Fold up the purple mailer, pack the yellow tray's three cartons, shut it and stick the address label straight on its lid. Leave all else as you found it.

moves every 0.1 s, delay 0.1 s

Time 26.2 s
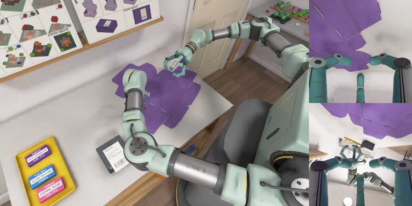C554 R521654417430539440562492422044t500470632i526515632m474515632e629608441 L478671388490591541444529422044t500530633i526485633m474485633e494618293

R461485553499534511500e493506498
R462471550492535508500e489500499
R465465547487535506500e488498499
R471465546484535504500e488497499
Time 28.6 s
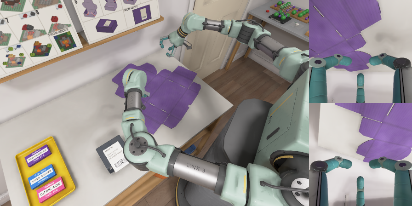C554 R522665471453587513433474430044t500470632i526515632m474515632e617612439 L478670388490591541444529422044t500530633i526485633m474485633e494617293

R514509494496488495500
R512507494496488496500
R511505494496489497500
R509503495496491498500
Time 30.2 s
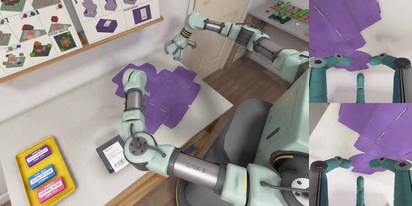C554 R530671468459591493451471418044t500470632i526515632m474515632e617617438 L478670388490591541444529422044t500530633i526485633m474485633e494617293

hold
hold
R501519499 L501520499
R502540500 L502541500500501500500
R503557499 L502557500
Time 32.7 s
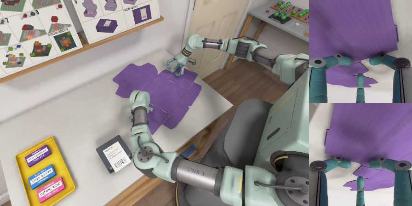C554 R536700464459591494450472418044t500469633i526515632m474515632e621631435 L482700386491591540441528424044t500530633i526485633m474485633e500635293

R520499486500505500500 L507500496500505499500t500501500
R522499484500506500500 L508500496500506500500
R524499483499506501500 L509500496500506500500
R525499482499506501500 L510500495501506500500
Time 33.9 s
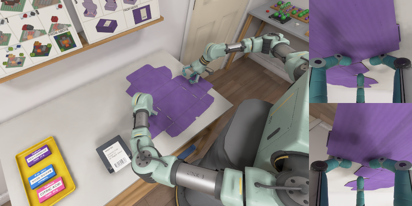C554 R560700449458591503433472431044t500470633i526515632m474515632e652625437 L490700384500591541427528438045t500531633i526485633m474485633e499635290

R520499483500506500500 L510500497501505499500
R518499485500505500500 L509500497500505499500
R516499487500504500500t500500499 L509500497500504499500
R513499489500503500500 L508500498500504499500
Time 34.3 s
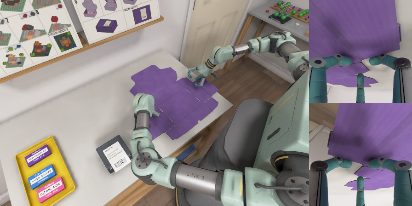C554 R568700443459591506428472436044t500470633i526515632m474515632e659623436 L493700383503591542423528443044t500530633i526485633m474485633e499635289

R510499491 L506500498
R507499493499502500500 L505500498500502499500
R505499495 L504500498
R503499497t500499501
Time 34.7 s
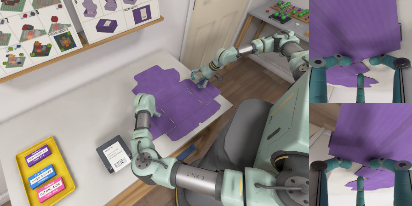C554 R572700440459591507427472438044t500470632i526515632m474515632e662622435 L495700383505591541421529446044t500530633i526485633m474485633e499636289

hold
hold
R499488500 L500489501
R496477503500500499500 L499478503499500499500t500499500
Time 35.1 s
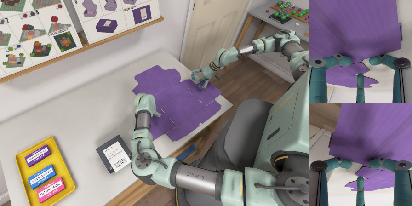C554 R573700440459591507426472439044t500470632i526515632m474515632e663621435 L496700383505591541420528447044t500530633i526485633m474485633e499636289

R492464505498500496500 L498464508495501499500t500500499
R489459505495500492500t500501500 L498458510490501497500
R487456504492499488500 L499456513486501496500
R487458504492498487500 L499458512485501496500
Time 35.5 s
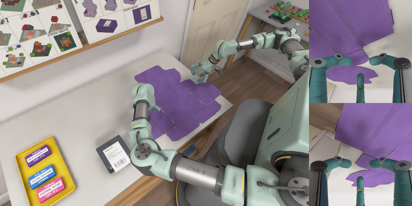C554 R570688441465594504424474440044t500470633i526515632m474515632e661618437 L495689385507594534421526445044t500530632i526485633m474485633e498628293

R491470502494498490500 L500470509
L500484503495501499500
R500495498
hold
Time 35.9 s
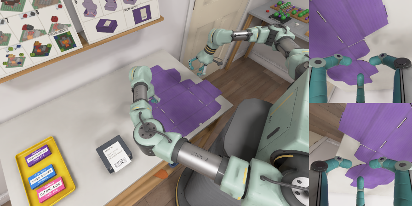C554 R567680442475597497423478440044t500470633i526515632m474515632e652616439 L494680389511597523421522443044t500530632i526485633m474485633e500618305

hold
hold
R499499499 L500499498 B500500499
R496499498 L499499495500499500500 B500500496
R494498496500499500500 L497499492500498500500 B500500494
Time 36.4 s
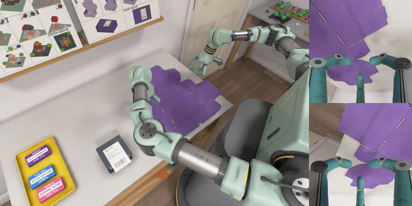C554 R567679442475597497423478440044t500470633i526515632m474515632e652616439 L495680388511597523421522443044t500530632i526485633m474485633e500618305

R491498495500498500500 L495499490 B500500491
R488498494500497500500 L492498488500497500500 B500500489
R485499494500497500500 L491498486500497500500 B500500487
R483498493500497500500 L490498484500496500500 B500500485
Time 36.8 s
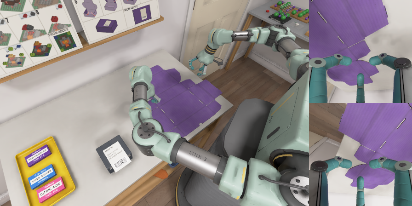C554 R568679442475597497423478441044t500470633i526515632m474515632e653617438 L495680389511597523421522443044t500530632i526485633m474485633e499618305

R481498492500496500500 L488499481500496500500 B500500482
R479498491501496500500 L488499480500496500500 B500500480
R477499491500495500500 L486499478500496500500 B500500479
R475499490500495501500 L486498477500495500500 B500500478
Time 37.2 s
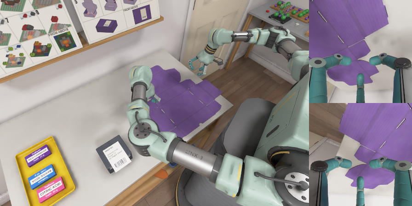C554 R568679442476597497422478441044t500470633i526515632m474515632e653618437 L495680389511597523421522443044t500531632i526485633m474485633e496618305

R474498490500495501500 L484498475500494500500 B500500477
R473498489501495500500 L484498475500494500500 B500500476
R472498488501494500500 L483499474500495500500 B500500475
R472499488500494500500 L483499474500495500500 B500500474
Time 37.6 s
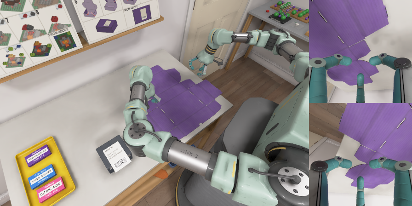C554 R568679443475597497422478441044t500470633i526515632m474515632e653620435 L495679389510597523421522443044t500531632i526485633m474485633e492618304

R472498488500494500500 L483499474500494500500 B500500474
R472498489500494500500 L483498474500494500500 B500500475
R472498489500494500500 L483498474500494500500 B500500476
R473499489500495500500 L483498474500495500500 B500500476
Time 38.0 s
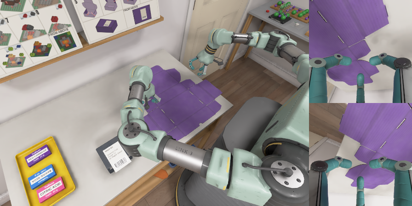C554 R568679442475597497422478441044t500470633i526515632m474515632e652622433 L495680389510597523421522443044t500530632i526485633m474485633e488618304

R474498489500495500500 L485499476500495500500e491496479 B500500476
R475498490501495500500 L486499477500495500500 B500500478
R477498491501495501500 L487499479500495500500 B500500480
R479499491500496500500 L487498480500496500500 B500500481
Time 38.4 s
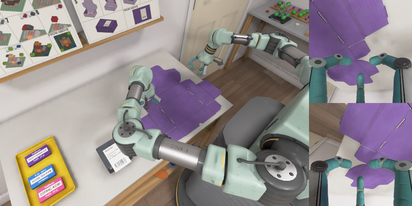C554 R568679442475597496422478441044t500470633i526515632m474515632e652623431 L495680388510597523420522443044t500531632i526485633m474485633e485617304

R481499492500496500500 L488499482500496499500 B500500482
R483498493500497500500 L490498484500497500500 B500500485
R486498494500497500500 L492499487500497500500 B500500488
R488498495500498500500 L493499489500498500500 B500500490
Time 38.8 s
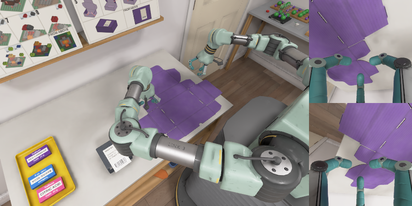C554 R568679442475597497422478441044t500470633i526515632m474515632e651623429 L495680388511597523421522443044t500531632i526485633m474485633e482616304

R491499496500498500500 L495499491500498500500 B500500492
R494499496 L496498493 B500500494
L499498496500499500500
R499498498
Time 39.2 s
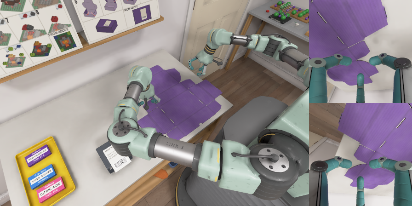C554 R567679442475597496423478441044t500470633i526515632m474515632e651624428 L495680388511597523421522443044t500531632i526485633m474485633e481616304

R500498499
L500499499
hold
hold
hold
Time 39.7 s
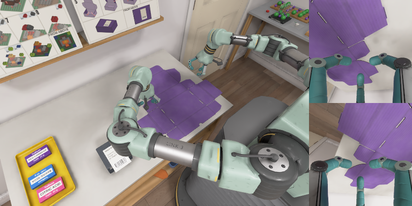C554 R567679442475597496422478441044t500470633i526515632m474515632e651624428 L494680388511597523421522443044t500531632i526485633m474485633e481616304

R494519499497500495500 L500519503494501499500
R488540498494499490500 L499540507488501497500
R486553496493499490500 L501553509488501497500
R489549497496499493500 L501549507493500498500
R496537497 L502535503498500500500
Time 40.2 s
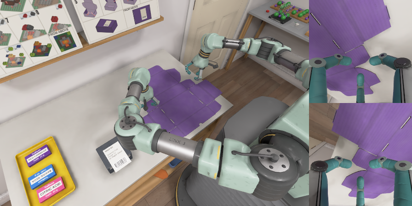C554 R564690442484598491421481441044t500470633i526515632m474515632e641628426 L494691390514598512421518442044t500531632i526485633m474485633e486621312

R499524497 L503523499
R502511498 L502511498
R501504498
Lt500500501
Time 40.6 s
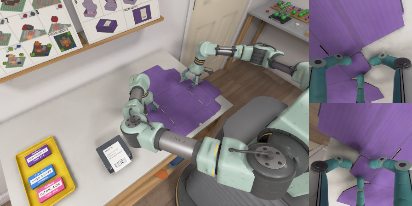C554 R563701441487599490421483441043t500470632i526515632m474515632e637633423 L494701390514598510421517441044t500530632i526485633m474485633e489627315

Rt500499500
hold
R499500498 L502500500
R495499496t500499501 L506499503t500501502
R492497493499500502500t500499502 L510498505501500499500
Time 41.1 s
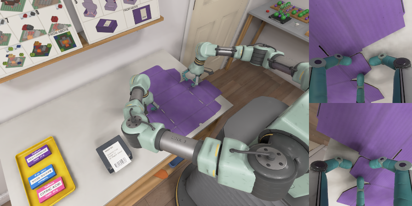C554 R563701441487599490421483441044t500470631i526515632m474515632e637633423 L494701390513599510421517441044t500530632i526485633m474485633e489627315

R492492493496500506500t500499502 L509493505504500494500
R496487496492500511500 L505487502507500489500
R499482497489500515500 L503482500511500484500
R500478498487500518500t500503499 L503478500513500483500t500497499
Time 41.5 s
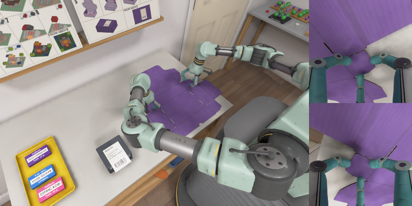C554 R561700440482597486422477442046t500467634i526515632m474515632e638634423 L497700392519597514422523442046t500533634i526485633m474485633e489628315

R499476497487500519500t500505498 L504476500514500481500t500495498
R497476496486500520500 L505476502515501481500t500494498
R494475494486500519500t500506498 L508476504514501481500t500493497
R491476492486500519500t500507498 L511477506514500481500t500493498
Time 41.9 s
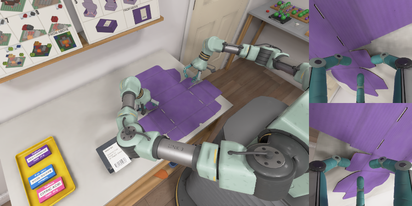C554 R560692439462588472429453447047t500466634i526515632m474515632e646635424 L497692392538588528429547447047t500534634i526485633m474485633e486630306

R487478489487500518500 L514478509513500482500t500493498
R484482487488500516500t500505500 L517481511512500484500t500496500
R480487484t500501501 L521487514t500499501
R476492481497500504500t500499502 L525492517503500496500t500502502
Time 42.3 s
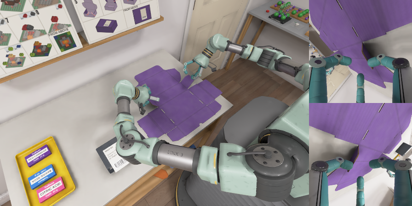C554 R556684436445573460441432457041t500474630i526515632m474515632e649638423 L501684395555573541441568456041t500525630i526485633m474485633e486633303

R473499479503500496500t500496503 L528500519497500504500t500504503
R472506478506500491500t500495504 L530506520494500508500t500505504e508492528
R472509478508500490500t500496502 L529508520493500511500t500503502
R474512479508500491500 L528512519493500510500t500503502
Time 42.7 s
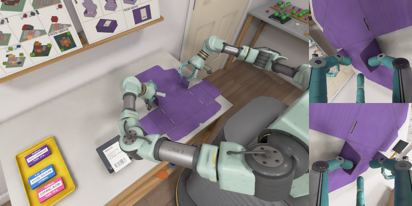C554 R547684430446574460440433456042t500472632i526515632m474515632e643639422 L510684402554574540441567456043t500528632i526485633m474485633e488633308

R476516480506500493500t500498501 L526516517495500507500
R478518482 L524519515497500504500
R483520486501500498500t500499500 L518520511t500501500
R488520490 L514520508t500500499
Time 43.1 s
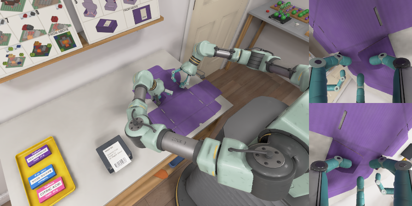C554 R539689423453582466434442452044t500469634i526515632m474515632e633639420 L519690408547581534435558452045t500531634i526485633m474485633e492632318

R494514494 L508513504
R499504497 L503504500
R509490504501500500500 L494490493499500501500
R519478511501500498500t500501500 L484478486498500502500
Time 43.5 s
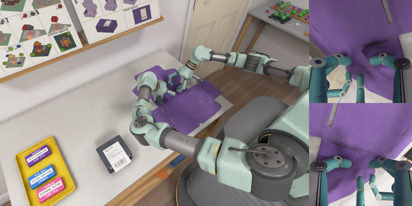C554 R536694421454582466434443451044t500469633i526515632m474515632e629641418 L521694411546582534434557451044t500530633i526485633m474485633e495635321

R531472521504500495500 L471472478496500505500
R536473524507500491500 L466473473494500509500
R530466519511500485500 L472466477489500515500
R519457512514500481500 L482457485487500519500t500499500
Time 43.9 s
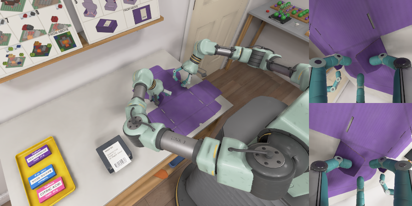C554 R544687427459586470431449449044t500470633i526515632m474515632e636635422 L513687404541586530431551449045t500531633i526485633m474485633e490628316

R508463505511500485500 L493462494489500515500
R503480502
R501495500501500497500
hold
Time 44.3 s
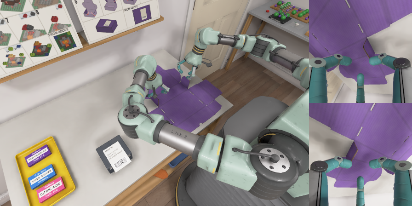C554 R549676431474595482424469444044t500470633i526515632m474515632e634623426 L508676400525595519424531443044t500530633i526485633m474485633e487615319

hold
hold
hold
L502498499
L502498500
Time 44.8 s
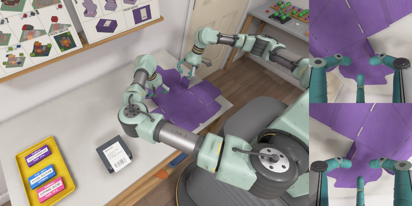C554 R549676431475595482423469444044t500470633i526515632m474515632e633622426 L508676400525595519424531443044t500530633i526485633m474485633e488615319

hold
hold
hold
R523498493502500498500 L500498476498500503500
R545499485504500495500 L500499453496500506500
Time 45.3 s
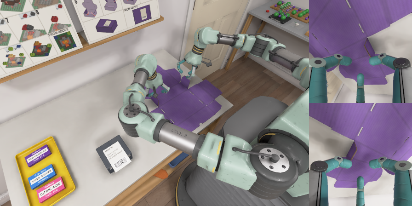C554 R549676431475595482423469444044t500470633i526515632m474515632e633622426 L508676401525595519424531443044t500530633i526485633m474485633e488615319

R560503475505500494500 L506503435496500507500e478492456
R558508465504500495500 L516507434497500505500
R553513459502500496500 L523513437497500503500
R550516457501500497500 L526516440497500502500
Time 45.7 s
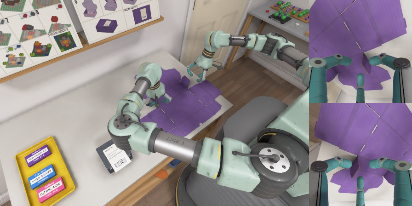C554 R566677424480597487422476442044t500470633i526515632m474515632e648621429 L510677382518597515422524442044t500530633i526485633m474485633e481613305

R547517457501499497500 L527517442497500502500
R548517457501499497500 L527517442
R548516456501499497500 L528516441498500502500
R545515457501500497500 L526515444
